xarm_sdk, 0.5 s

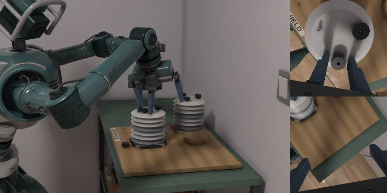R 435 -325 241, 33 22 -92, 87 -46 20, 110. L 437 -120 155, 0 0 -100, 71 -70 0, 34. Base. Camera 77 -1545 582, 24 94 -25, 97 -24 0
right.set_servo_cartesian([435.2, -325.2, 240.8, 167.8, -20.2, 66.5])
right.set_gripper_position(850)
left.set_servo_cartesian([436.5, -120.5, 155.2, -179.9, -0.1, 45.3])
left.set_gripper_position(260)
base.move(0.0, 0.0, 0.0)

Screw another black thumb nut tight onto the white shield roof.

right.set_servo_cartesian([435.0, -325.3, 240.9, 167.6, -20.1, 66.6])
left.set_servo_cartesian([436.7, -120.0, 155.3, -180.2, -0.2, 64.4])
left.set_gripper_position(90)
base.move(0.0, 0.1, 0.0)
